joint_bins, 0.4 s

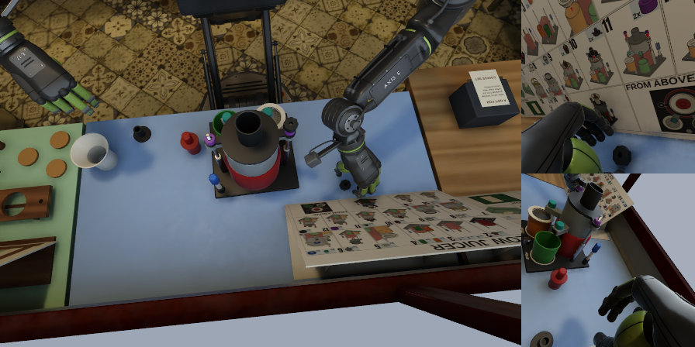R joints 132 94 -110 122 106 -73 -10, 361 -340 1012, 1 1 -100, 76 64 1, 21, tips 15 29 124, 24 65 125, 6 65 125, -10 40 66, -21 39 59. L joints 91 39 -110 95 52 -76 102, 565 240 818, -1 0 -100, -81 -59 1, 46, tips 15 -16 124, 22 -77 125, 4 -78 125, -13 -78 122, -27 -80 109. Torso joints 354. Base. Camera 722 1 1513, -29 2 -96, 13 99 -2

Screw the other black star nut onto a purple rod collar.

128 128 128 128 128 128 128 56 128 128 128 128 128 128 128 128 128 128 128 128 128 128 128 127 127 128 127 127 128 130 124 128 128 128 128 128 128 128 128 128 128 128 128 128 128 128 128 128 128 128
